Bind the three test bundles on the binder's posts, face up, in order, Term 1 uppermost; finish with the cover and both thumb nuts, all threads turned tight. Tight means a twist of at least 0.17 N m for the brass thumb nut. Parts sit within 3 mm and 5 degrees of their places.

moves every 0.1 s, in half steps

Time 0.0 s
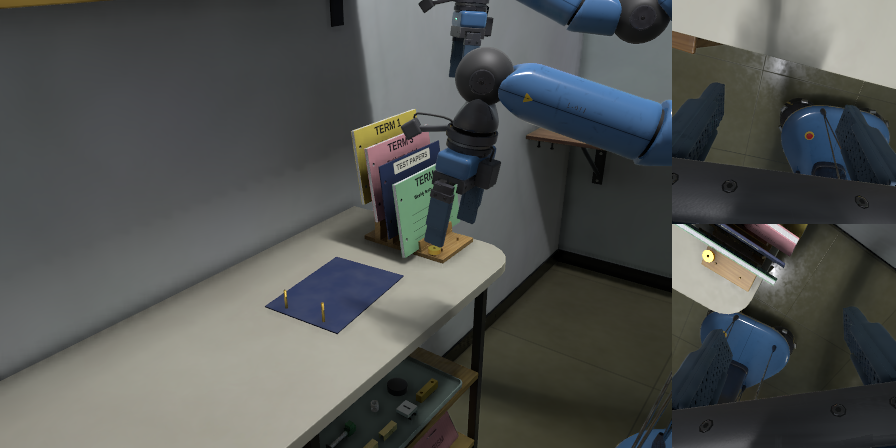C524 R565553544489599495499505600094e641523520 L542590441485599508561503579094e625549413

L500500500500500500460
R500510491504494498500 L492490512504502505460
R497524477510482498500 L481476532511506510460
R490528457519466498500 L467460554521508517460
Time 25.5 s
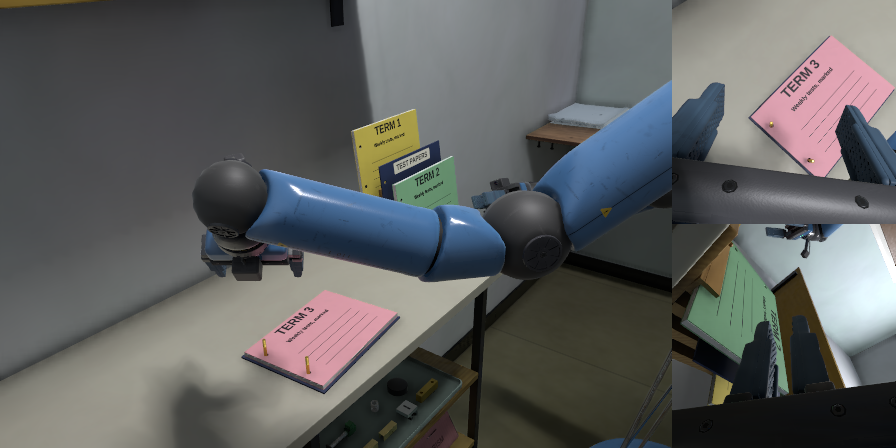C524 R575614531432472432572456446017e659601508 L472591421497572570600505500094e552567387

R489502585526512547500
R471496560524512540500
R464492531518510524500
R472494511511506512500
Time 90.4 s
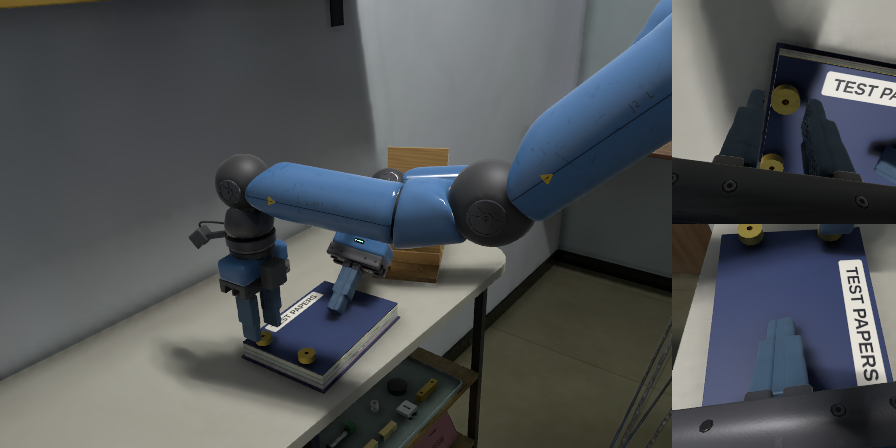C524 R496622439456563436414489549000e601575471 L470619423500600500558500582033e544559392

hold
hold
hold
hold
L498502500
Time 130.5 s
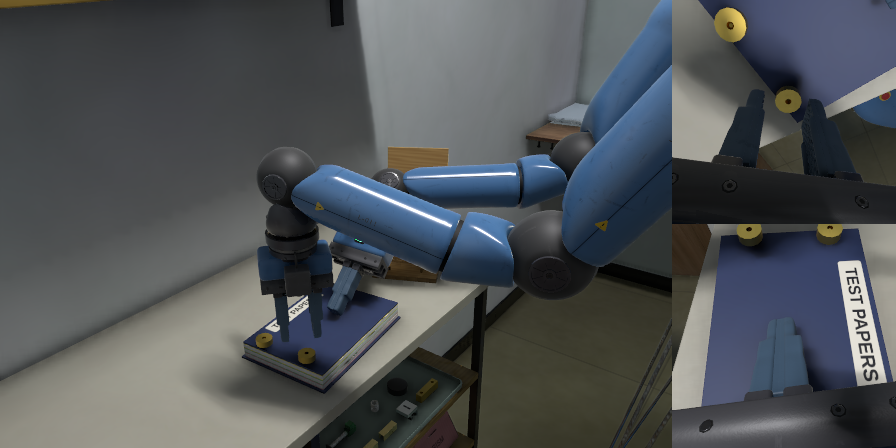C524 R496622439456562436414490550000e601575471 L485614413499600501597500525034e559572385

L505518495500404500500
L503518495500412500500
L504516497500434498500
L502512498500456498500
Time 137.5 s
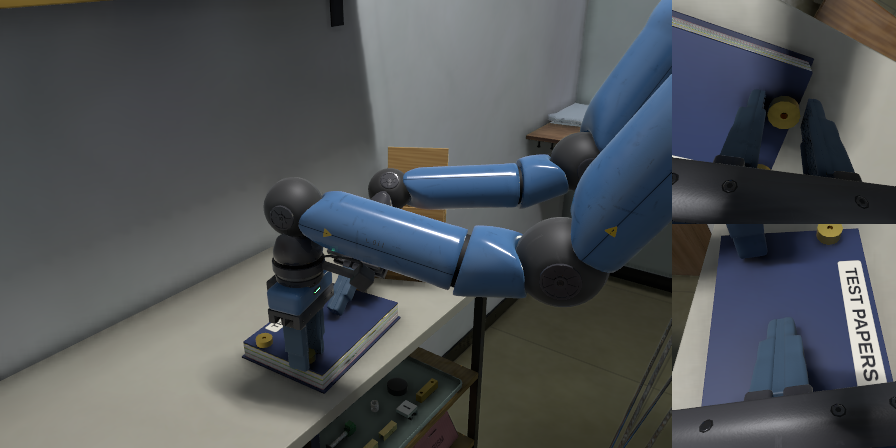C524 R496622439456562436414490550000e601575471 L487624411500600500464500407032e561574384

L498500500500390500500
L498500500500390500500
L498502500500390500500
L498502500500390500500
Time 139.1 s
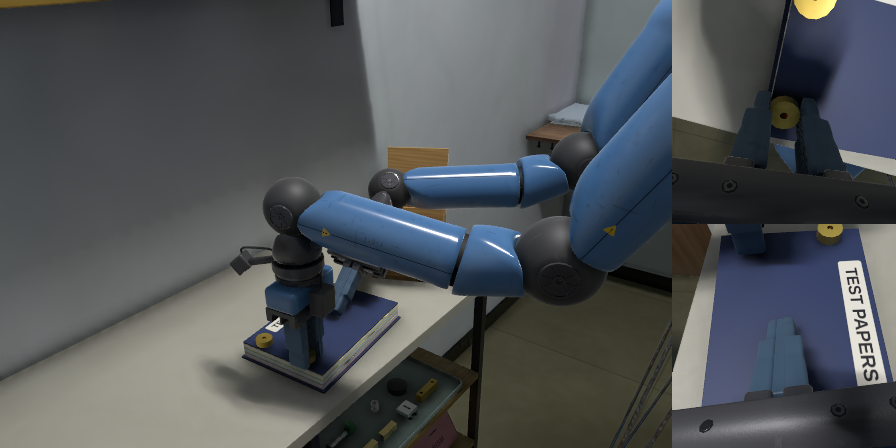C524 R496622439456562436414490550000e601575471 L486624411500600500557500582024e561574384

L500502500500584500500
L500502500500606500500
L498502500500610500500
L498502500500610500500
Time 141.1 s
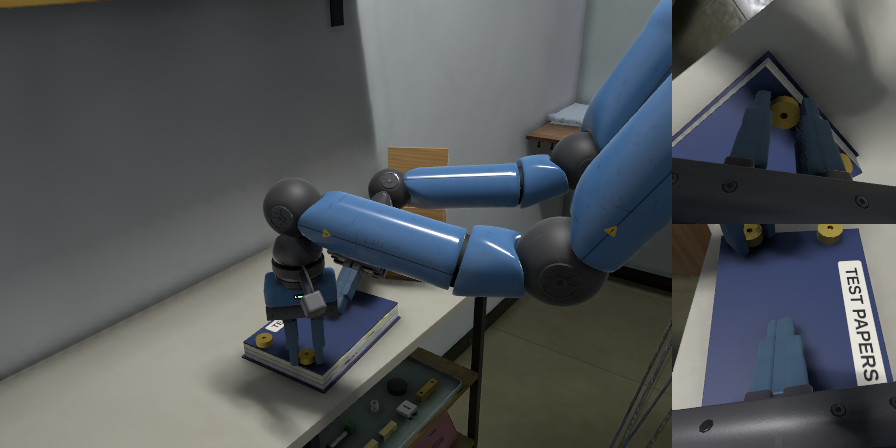C524 R496622439456562436414490550000e601575471 L486624411500600500400500503024e561574384

L498502500500610500500
L498502500500610500500
L498502500500610500500
L498502500500610500500
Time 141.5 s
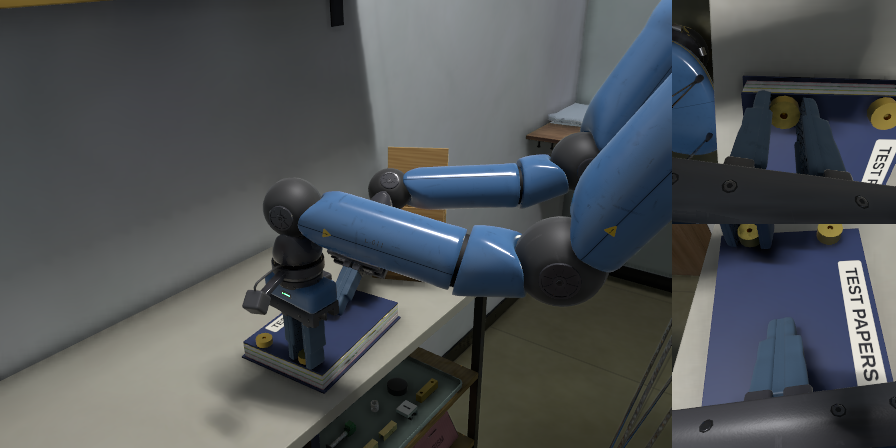C524 R496622439456562436414490550000e601575471 L486624411500600500435500576024e561574384

L498502500500608500500
L500502500500608500500
L500502500500604500510
L500502500500574500508
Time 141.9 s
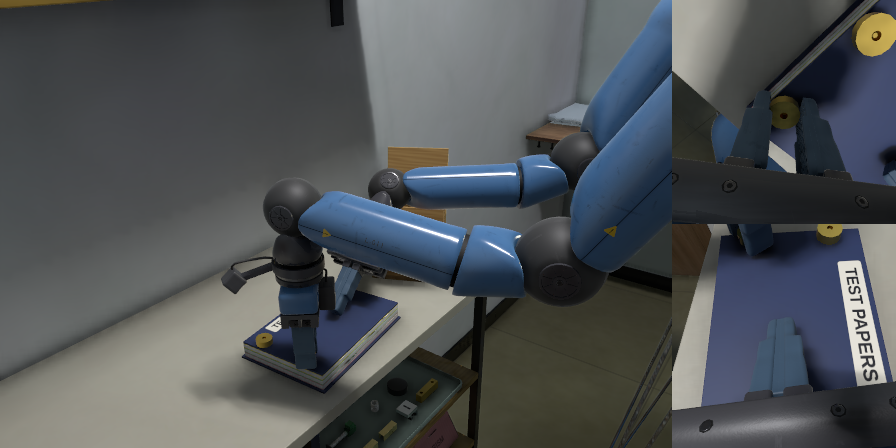C524 R496622439456562436414490550000e601575471 L486624411500600500508500600024e561574384

L500502500500538500500
L500502500500516500500
hold
L498500500
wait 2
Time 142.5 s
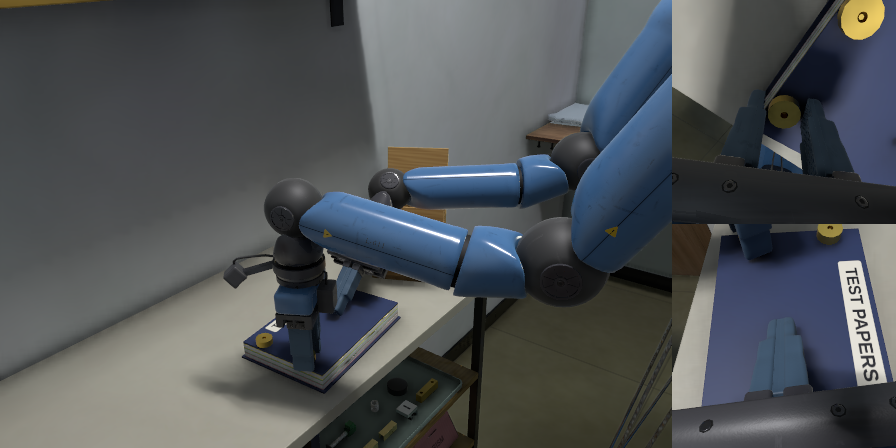C524 R496622439456562436414490550000e601575471 L487624411500600500519500598032e561574384

hold
L498500500500452500500
L498500500500406500500
L498500500500392500500
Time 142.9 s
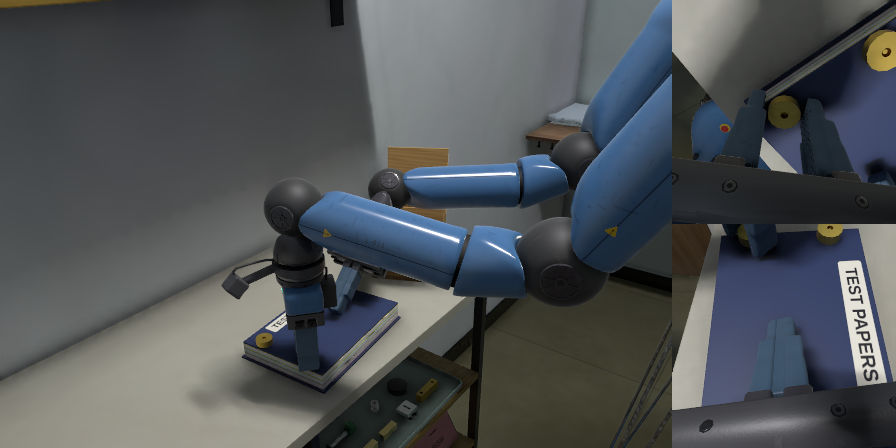C524 R496622439456562436414490550000e601575471 L487624411500600500474500597032e561574384

L498502500500390500500
L498502500500390500500
L498500500500392500500
L498500500500392500500
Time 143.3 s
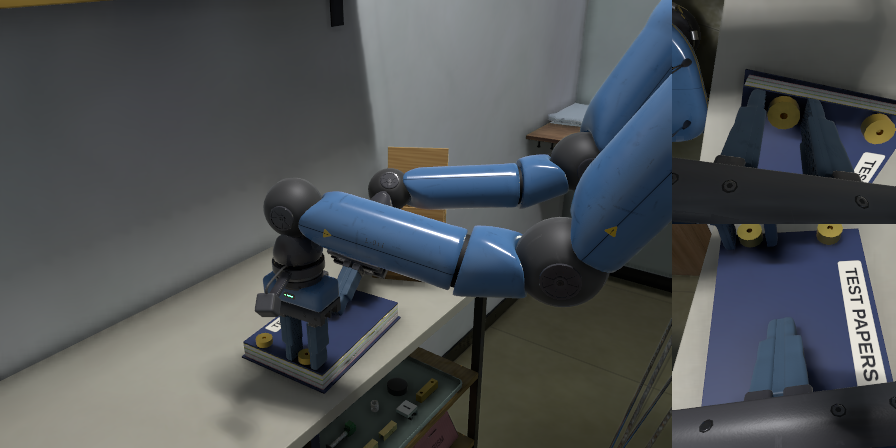C524 R496622439456562436414490550000e601575471 L486624411500600500411500546032e561574384

L500500500500390500500
L500502500500390500500
L498502500500390500500
L498502500500390500500
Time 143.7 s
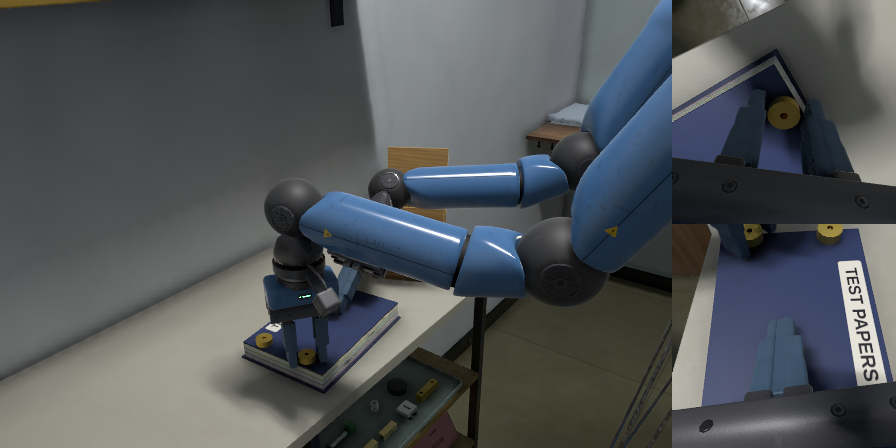C524 R496622439456562436414490550000e601575471 L486624411500600500407500464032e561574384

L498500500500390500500
L500500500502390500500
L500500500502390500500
L498502500500390500500
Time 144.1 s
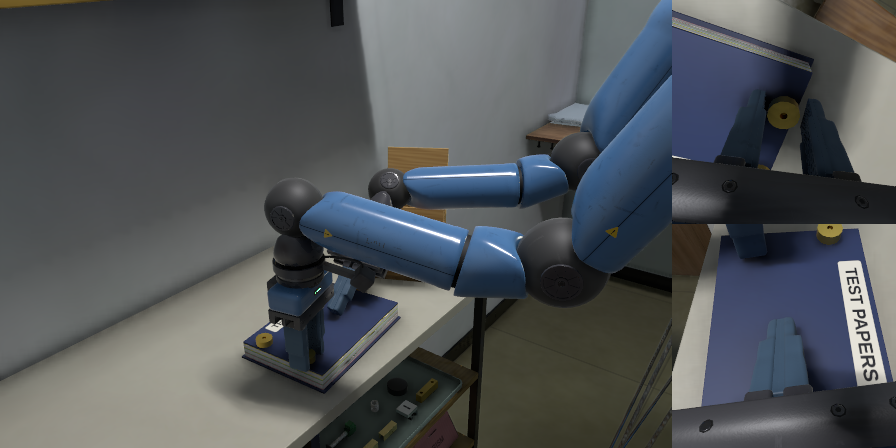C524 R496622439456562436414490550000e601575471 L487624411500600500464500407032e561574384

L498502500500390500500
L498500502500392500500
L498500500500392500500
L498500500500390500500
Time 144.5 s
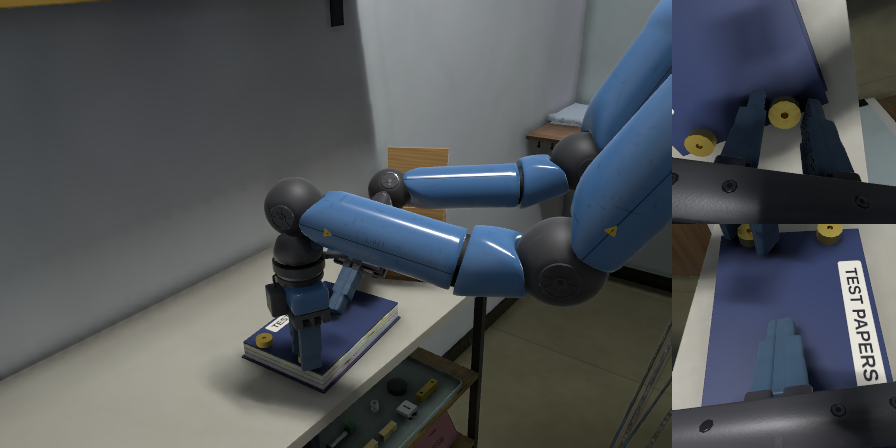C524 R496622439456562436414490550000e601575471 L486624411500600500545500411032e561574384

L500502500502390500500
L500502500502390500500
L498500500500390500500
L498500500500390500500
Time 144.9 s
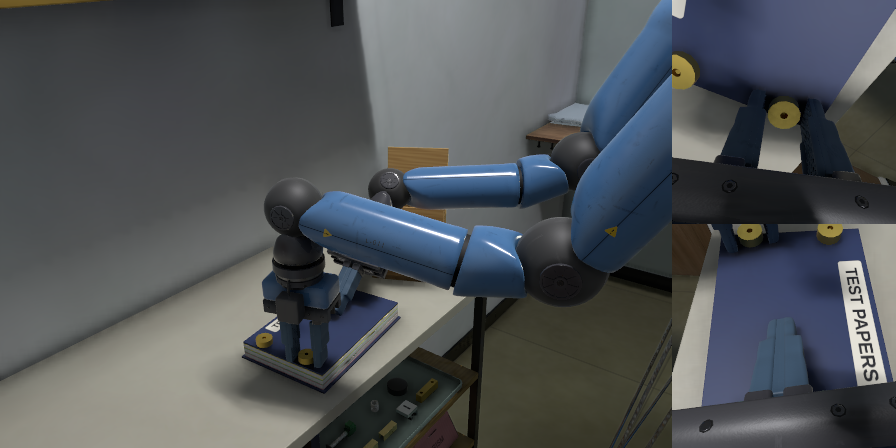C524 R496622439456562436414490550000e601575471 L486624411500600500596500474032e561574384

L498502500500390500500
L498502500500390500500
L498500500500392500468
L500500500500390500500
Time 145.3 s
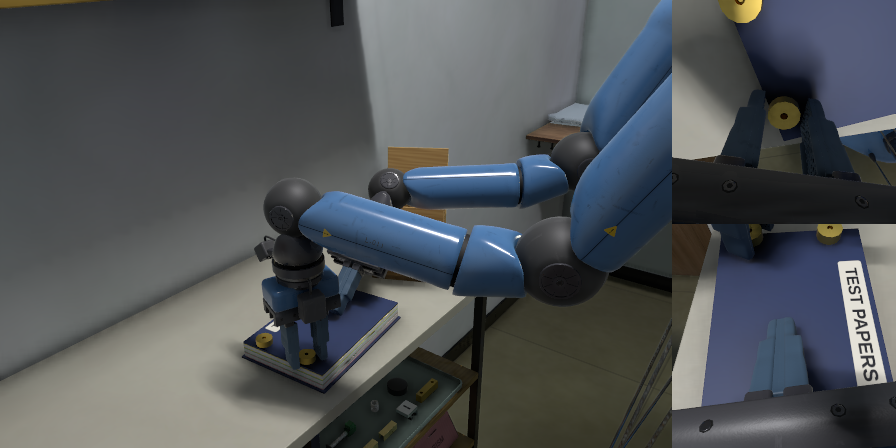C524 R496622439456562436414490550000e601575471 L486624411500600500584500554032e561574384

L500500500500396500500
L498502500500428500500
L498502500500470500500
L498502500500530500500
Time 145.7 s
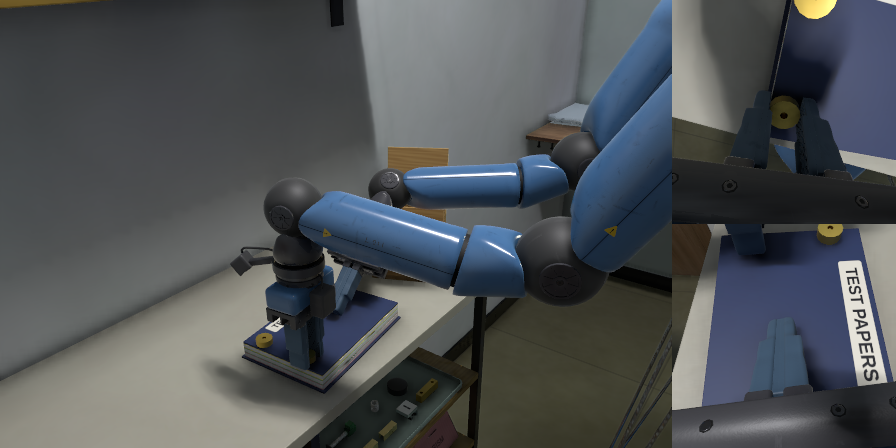C524 R496622439456562436414490550000e601575471 L487624411500600500557500582024e561574384

L498502500500584500500
L498502500500606500500
L498502500500610500500
L498502500500610500500
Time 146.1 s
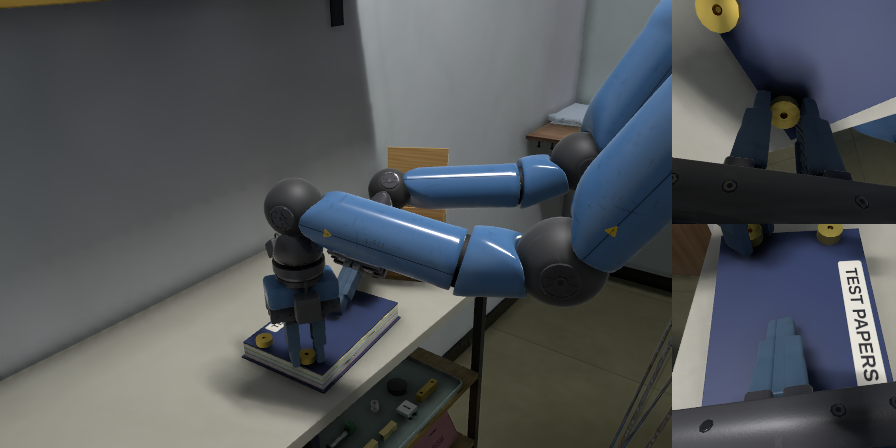C524 R496622439456562436414490550000e601575471 L486624411500600500599500517024e561574384

L498502500500610500500
L498502500500610500500
L498502500500610500500
L498502500500610500500
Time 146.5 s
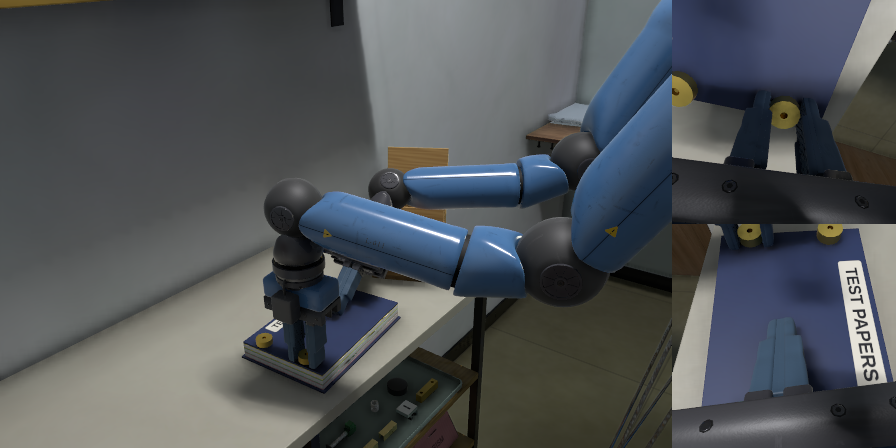C524 R496622439456562436414490550000e601575471 L486624411500600500579500438024e561574384

L498502500500610500500
L498502500500610500500
L498502500500608500500
L498502500500608500500
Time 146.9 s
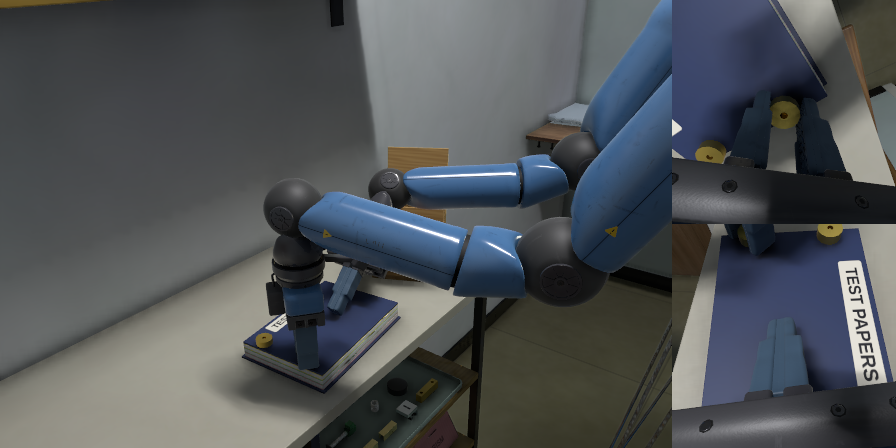C524 R496622439456562436414490550000e601575471 L486624411500600500508500400024e561574384

L498502500500610500500
L498502500498610500500
L498502500498610500500
L498502500500610500500
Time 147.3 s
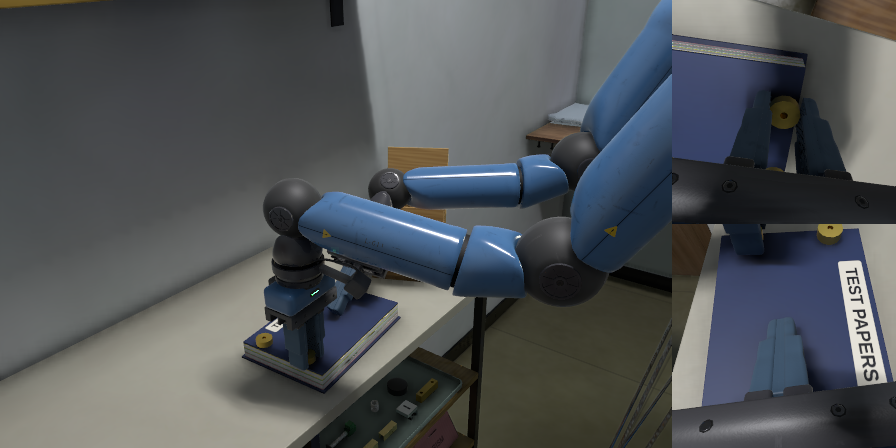C524 R496622439456562436414490550000e601575471 L486624411500600500431500428024e561574384

L498502500500610500500
L498502500500610500500
L498502500500610500500
L498502500500610500500
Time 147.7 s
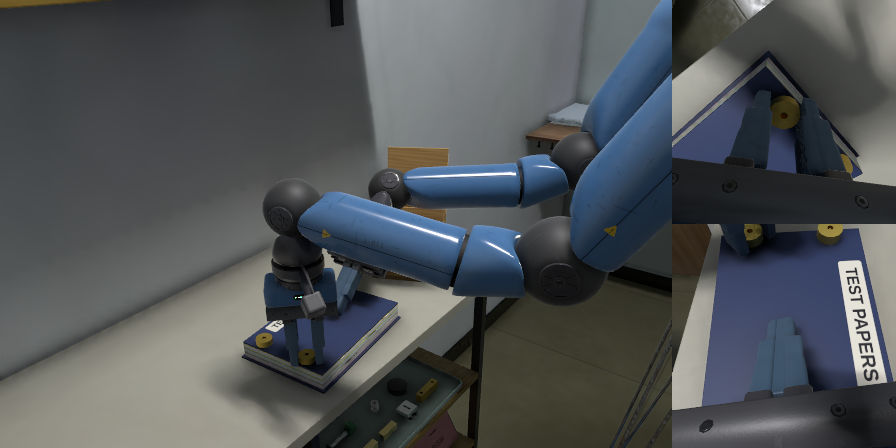C524 R496622439456562436414490550000e601575471 L486624411500600500400500503024e561574384

L498502500500610500500
L498502500500610500500
L498502500500610500500
L498502500500610500500
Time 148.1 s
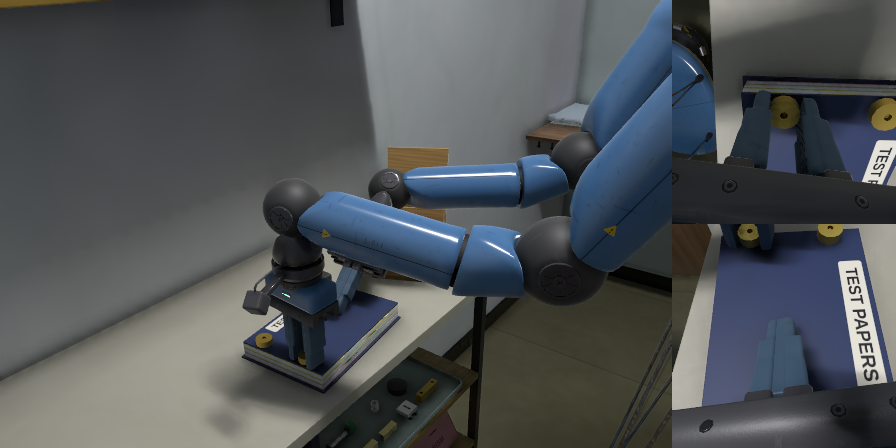C524 R496622439456562436414490550000e601575471 L486624411500600500435500576024e561574384

L498502500500610500500
L498502500500610500500
L498502500500602500510
L498500500500572500508
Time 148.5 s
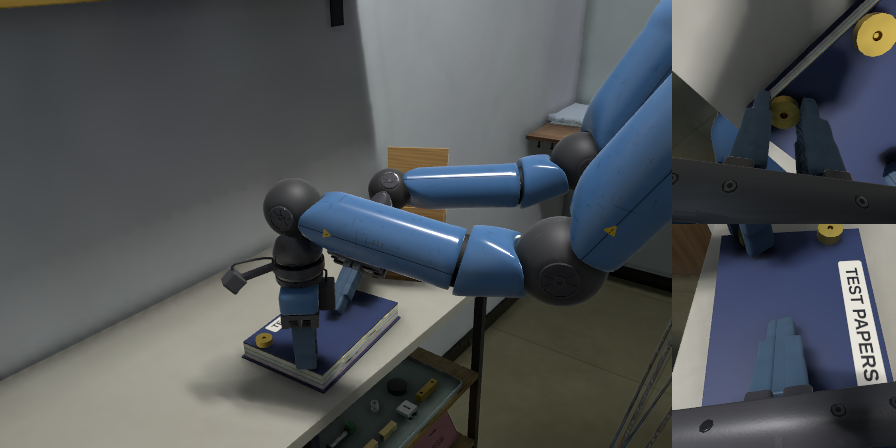C524 R496622439456562436414490550000e601575471 L486624411500600500507500600024e561574384

L498500500500538500500
L498500500500516500500
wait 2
L500502500
hold
